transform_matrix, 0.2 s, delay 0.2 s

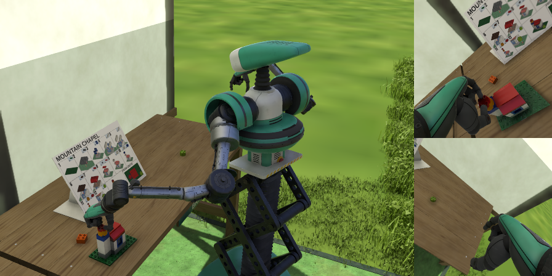R 440 -352 1092, 0 1 -100, 92 39 0, 49, tips 15 3 124, 15 91 125, 7 44 74, -10 40 66, -22 39 59. L 121 727 902, 1 1 -100, -95 -31 -1, 7, tips 17 -31 105, 18 -63 106, 6 -44 66, -9 -40 59, -21 -39 53. Base. Camera -912 1282 1798, 63 -65 -43, -71 -71 3
right matrix: -0.393 0.920 0.002 0.440 0.920 0.393 0.006 -0.352 0.004 0.004 -1.000 1.092; gripper: 0.049; thumb: 0.015 0.003 0.124; index: 0.015 0.091 0.125; middle: 0.007 0.044 0.074; ring: -0.010 0.040 0.066; little: -0.022 0.039 0.059
left matrix: 0.308 -0.951 0.010 0.121 -0.951 -0.308 0.007 0.727 -0.004 -0.012 -1.000 0.902; gripper: 0.007; thumb: 0.017 -0.031 0.105; index: 0.018 -0.063 0.106; middle: 0.006 -0.044 0.066; ring: -0.009 -0.040 0.059; little: -0.021 -0.039 0.053
base: 0.000 0.000 0.000

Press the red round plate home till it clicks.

right matrix: -0.393 0.920 0.002 0.440 0.920 0.393 0.003 -0.349 0.002 0.003 -1.000 1.093; thumb: 0.015 0.004 0.125; little: -0.021 0.038 0.059
left matrix: 0.310 -0.951 0.003 0.121 -0.951 -0.310 0.001 0.727 0.000 -0.003 -1.000 0.902; gripper: 0.005; ring: -0.009 -0.040 0.058
